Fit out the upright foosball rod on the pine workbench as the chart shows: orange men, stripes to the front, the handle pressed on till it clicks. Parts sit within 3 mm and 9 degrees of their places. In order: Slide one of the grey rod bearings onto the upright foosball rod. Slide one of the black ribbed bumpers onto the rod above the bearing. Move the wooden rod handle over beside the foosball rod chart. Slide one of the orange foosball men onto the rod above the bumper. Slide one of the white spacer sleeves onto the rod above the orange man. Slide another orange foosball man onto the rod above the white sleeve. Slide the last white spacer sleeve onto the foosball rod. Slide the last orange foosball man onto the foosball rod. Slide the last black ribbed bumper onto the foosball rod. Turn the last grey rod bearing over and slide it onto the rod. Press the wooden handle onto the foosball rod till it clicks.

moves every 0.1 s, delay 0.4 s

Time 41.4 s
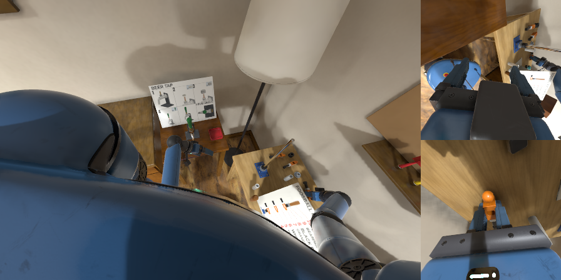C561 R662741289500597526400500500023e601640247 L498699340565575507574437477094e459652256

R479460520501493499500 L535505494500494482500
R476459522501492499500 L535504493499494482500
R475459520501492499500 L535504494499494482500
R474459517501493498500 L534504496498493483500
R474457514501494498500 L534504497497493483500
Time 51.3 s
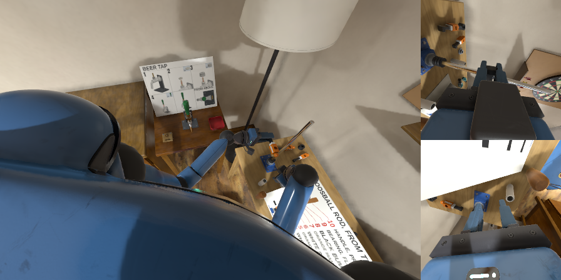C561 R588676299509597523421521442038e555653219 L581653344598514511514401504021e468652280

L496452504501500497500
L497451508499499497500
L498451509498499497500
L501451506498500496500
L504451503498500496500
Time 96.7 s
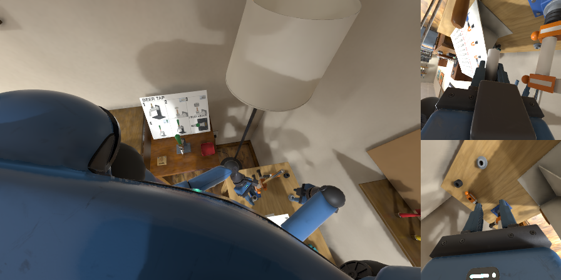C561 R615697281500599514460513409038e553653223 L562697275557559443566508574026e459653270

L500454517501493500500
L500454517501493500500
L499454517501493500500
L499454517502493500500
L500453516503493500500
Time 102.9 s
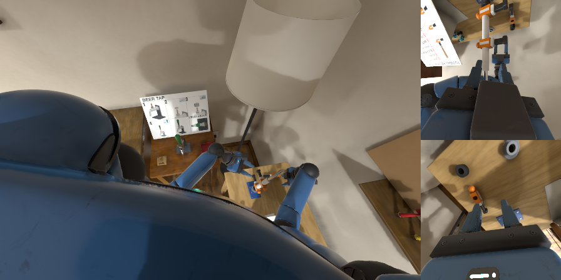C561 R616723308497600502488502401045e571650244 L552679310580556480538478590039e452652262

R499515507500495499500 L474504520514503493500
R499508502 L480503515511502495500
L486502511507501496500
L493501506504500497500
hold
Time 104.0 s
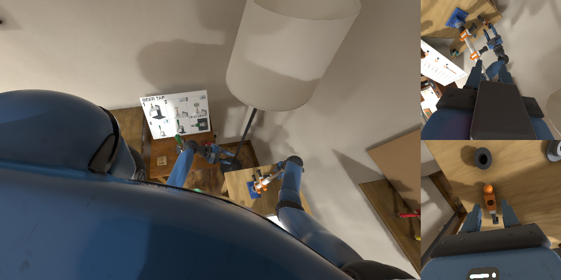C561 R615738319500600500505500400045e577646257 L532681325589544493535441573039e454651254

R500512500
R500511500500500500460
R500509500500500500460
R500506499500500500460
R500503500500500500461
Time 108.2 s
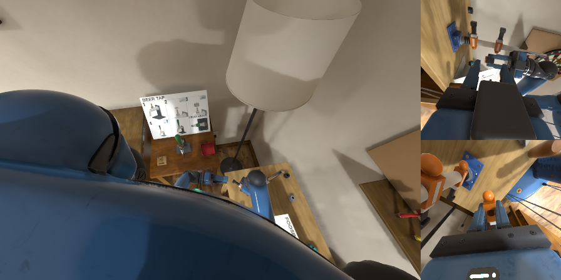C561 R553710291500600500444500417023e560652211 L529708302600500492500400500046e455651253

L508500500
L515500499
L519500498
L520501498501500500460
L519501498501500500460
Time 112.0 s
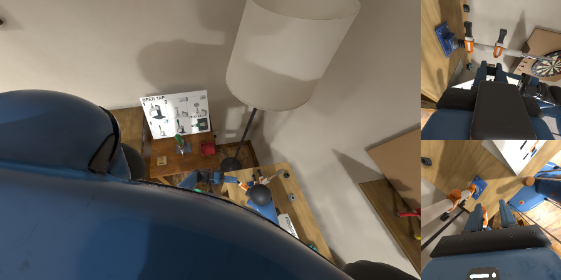C561 R560695274519598505450514415038e566646194 L543705304599499488499400498021e453652261

L504450510496508492500
L503449507497509493500
L503449505497510493500
L504449504498511494500
L507450502499512496500
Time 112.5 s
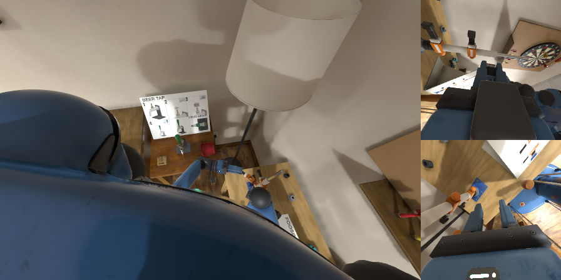C561 R560695273519598505450514415038e566646193 L547681311595485474486401505021e456653264

L510452500500512497500
L514453499501512499500
L519455499501513501500
L525460499502512502500
L530464499503512502500
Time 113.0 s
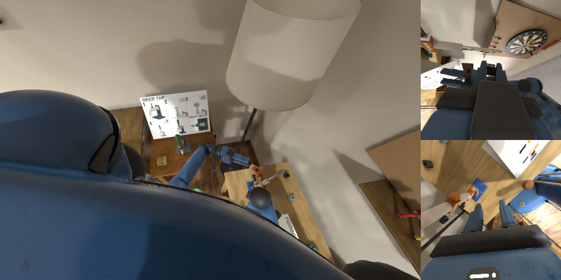C561 R560695273519598505450514415038e566646193 L550653312586476455479403512021e460653270

L535469498504512504500
L537475498506511506500
L531487498506510507500
L522499498506509507500
L512509498506506506500
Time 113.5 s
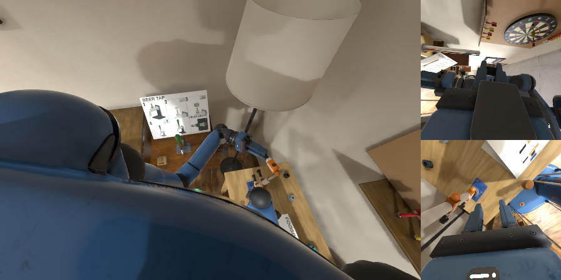C561 R560695273520598505450514415038e566646193 L563633312575481437485402512021e469652283

L504512499505503504500
L500508500503501502500
hold
L500500500
hold
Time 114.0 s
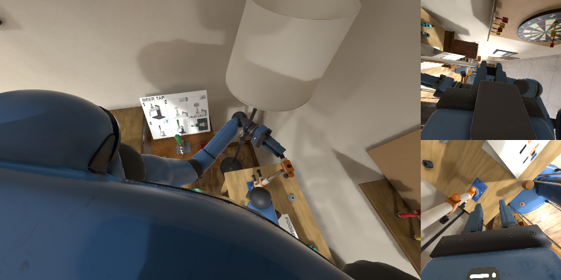C561 R560695273519598505450514415038e566646193 L576632311565498424499400501021e484645297

hold
hold
L499504499500501501500
L498508499
L499509499
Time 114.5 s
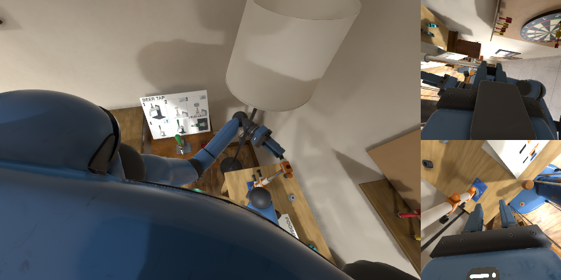C561 R560695273519598505450514415038e566646193 L576633311565500424500400500021e484645297

L500509500
L500509500
L500511500
L500517500
L500523500
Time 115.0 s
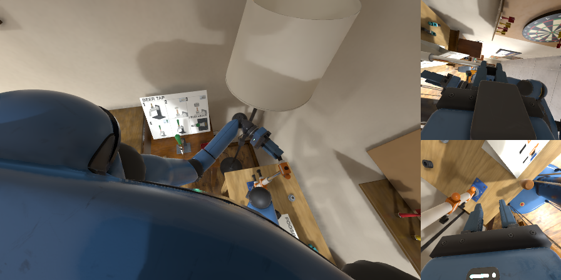C561 R560695273519598505450514415038e566646193 L575636310564500423501400500021e484645297

L500531499
L500538499
L499542500
L499542500
L500537499
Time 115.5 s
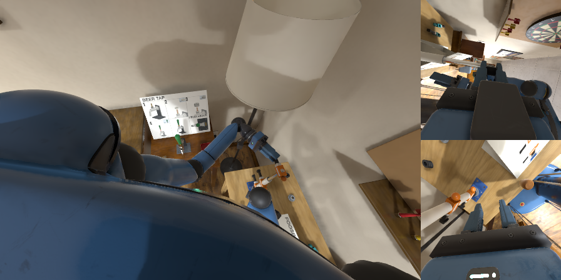C561 R560695273519598505450514415038e566646193 L576646310564500423500400500021e484646297

L500530499
L499521499
L499514499500500501517
L499507499
hold
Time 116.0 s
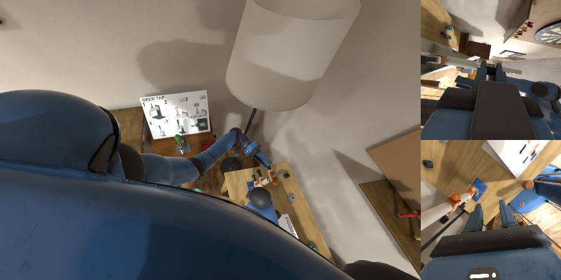C561 R560695273519598505450514415038e566646193 L575669310564500423500400500021e486644299

hold
hold
hold
hold
hold
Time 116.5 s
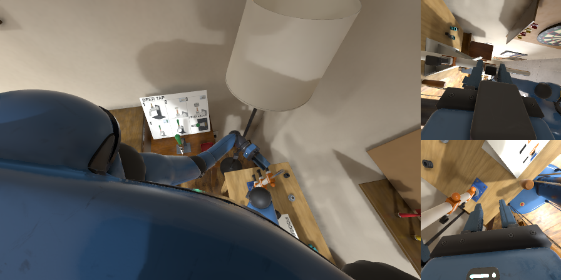C561 R560695273519598505450514415038e566646193 L575673310564500423501400501038e487643300

hold
R507495494501499499500 L495500507
R516491490502499498500 L489500515
R527486490504498496500 L484500519
R535482493506497493500 L480501520
R542481499506497490500 L475503515498496501500
R546481507505496489515 L470507507495492503500
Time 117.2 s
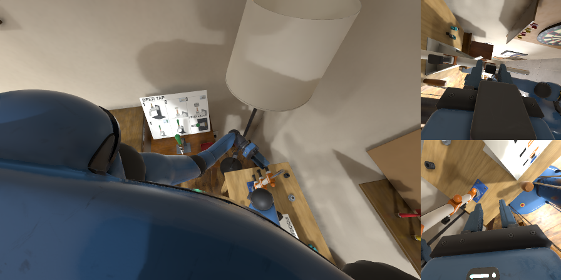C561 R564693271521598507451516414038e565644189 L573673314564500423501400500038e487643302

R547486513504495490500 L468512491494490504500
R547492517502495490500 L469515477495490505500
R547499520500494491500 L472516468495490505500
R547504521500494492500 L475514464495490506500
R547510520499494492500 L475512463495490507500
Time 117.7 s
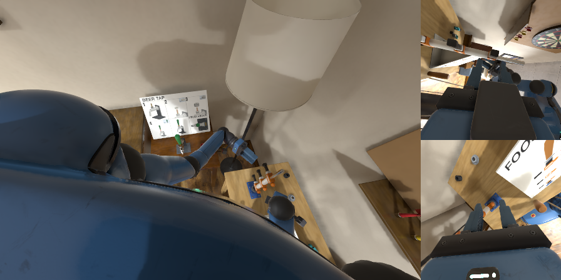C561 R586684273534592518461531413042e549642185 L559676318572499430505400506038e476648296

R546514520497494492500 L475509464496491507500
R544517520496493491500 L476507466497491507500
R542519520496493491500 L479506469497492506500
R540523520495492491500 L484505475498494504500
R538525521495491490500 L490504483499496503500
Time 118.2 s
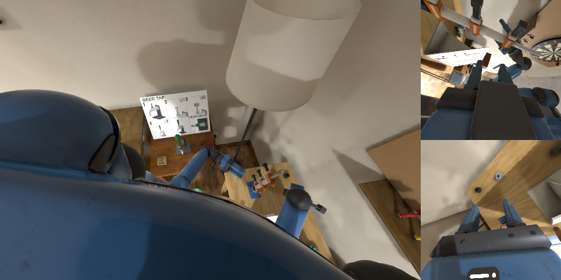C561 R612688283545587521476534409053e544649204 L544683299584504445515403517038e457653266

R536528522494490490500 L495502491499498502500
R532530524493490490500
R526531525493489490500
R519531526493487491500
R512531526493486492500
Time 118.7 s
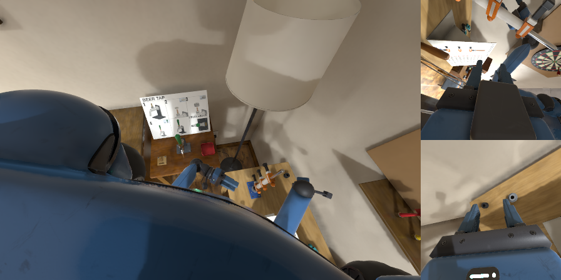C561 R634701295557580521496527404053e552652219 L536686287589509454521405522038e448650250

R506531525493485493500
R500531525493485494500
R495531525494485494500 L500500500
R491530523495485496500
R488527520496486497500
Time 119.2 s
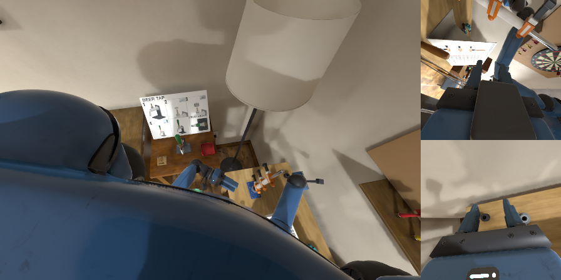C561 R643718308564573525523512404053e561653231 L536686287588509454521405522038e448650250

R489522515497489498500
R491516510498493499500
R494509505499496500500
hold
hold
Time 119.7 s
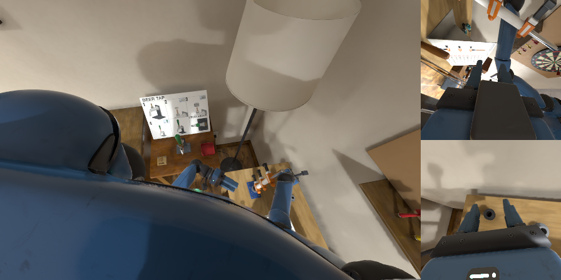C561 R639734319562571534547501412053e566652240 L536686287588509454521405522038e448650250

hold
R502506500
R503513501
R503515502
R502514502
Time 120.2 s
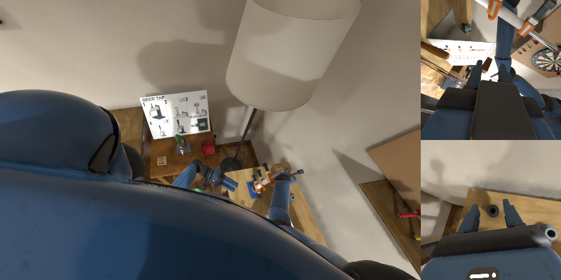C561 R638736320561571535550500414053e567651242 L536686287588509454521405522038e448650250

R502512501
R502509501500500500460
R501507501500500500460
R500506501500500500460
R501503501
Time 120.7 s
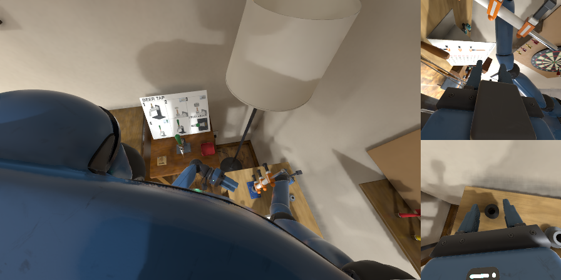C561 R639743321561571535551500414053e571649248 L536686287588509454521405522038e448650250

hold
hold
hold
R500500499500500500460
R500500499500500500470
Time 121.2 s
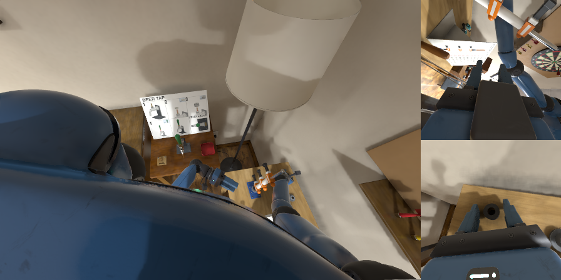C561 R640746321561571535550500414053e574648252 L536686287588509454521405522038e448650250

hold
hold
R500496500
R500492500
R500488500
R500485500
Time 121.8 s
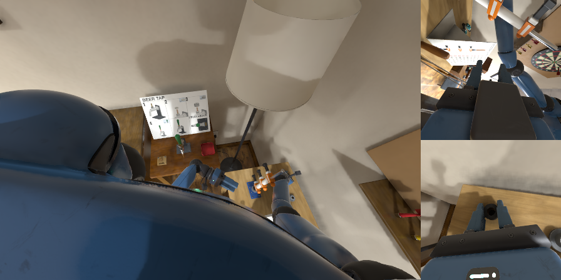C561 R640746321561571536550500414029e574648252 L536686287588509454521405522038e448650250

R500479500
R500472499
R498466495500499502500
R496460492500498504500
R493457488501497507500
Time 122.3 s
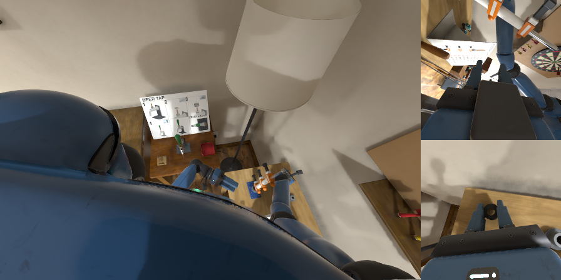C561 R640740321561571535550500414029e569650245 L536686287588509454521405522038e448650250

R490455486502496509500
R487454490503495510500
R483453496503494511500
R480454504503493511500
R477456510502492510500
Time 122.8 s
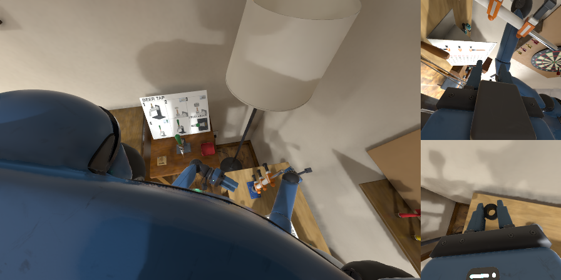C561 R638721318555575537553504415029e562653233 L536686287588509454521405522038e448650250

R474457514501492508500
R472459516500492507500
R469461516499493505500
R466463515499493503500
R464465513498494502500
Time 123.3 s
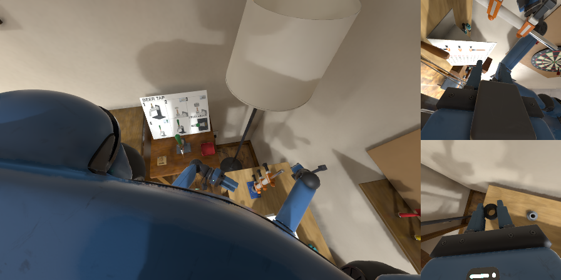C561 R627696317534581547561519423029e558653227 L536686287588509454521405522038e448650250

R463467511496494500500
R460471510495495498500
R457478510495497497500
R456490513494499494500
R456501516494500491500
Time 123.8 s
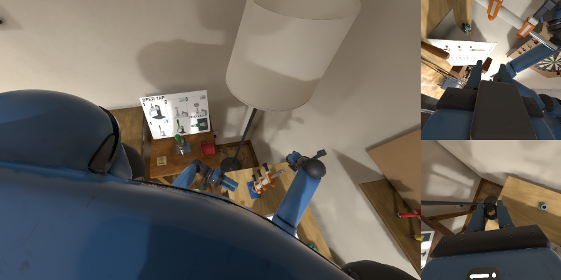C561 R609674325521584550569523432029e560653230 L536686287588509454521405522038e448650250

R458512519495499491500
R461522520496498491500
R463526521496497492500
R463528520497496493500
R463528518497496493500
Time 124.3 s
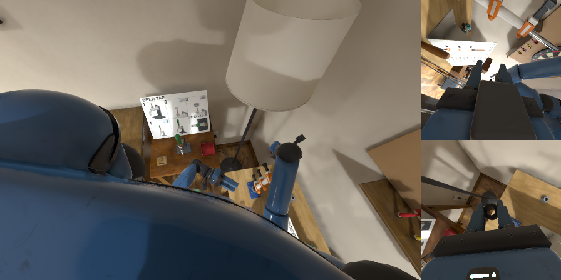C561 R583666332529586541575506434029e559652238 L536686287588509454521405522038e448650250

R462528517498496494500
R460527516498496495500
R460527514498496495500
R461523512498496496500
R463519509499497497500
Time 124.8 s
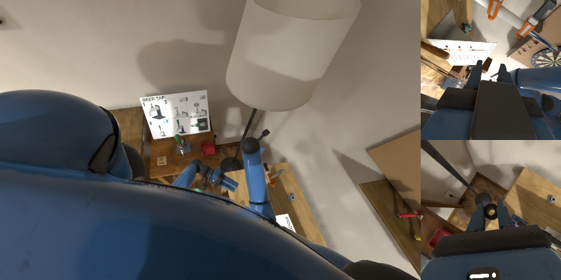C561 R562681343540584537579490439029e554651245 L536686287588509454521405522038e448650250

R470514507
R479509505499499499500
R489504502
hold
hold
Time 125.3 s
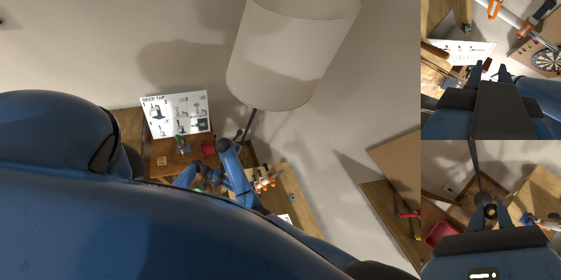C561 R541694349545581538581481444029e546648254 L536686287588509454521405522038e448650250

hold
hold
R500500500 B499500499
B494498493
B483495482
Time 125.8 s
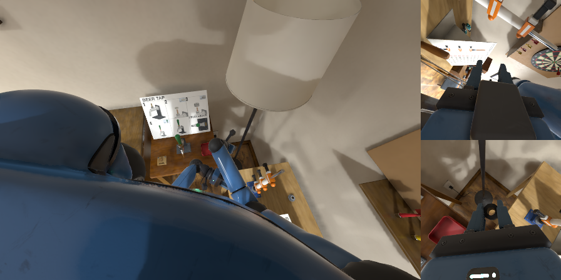C561 R537696350545581537581480445029e545647256 L536686287588509454521405522038e448650250

B469493469
B458491458
B449488449
B443487443
R499499498501500500500 B440487439
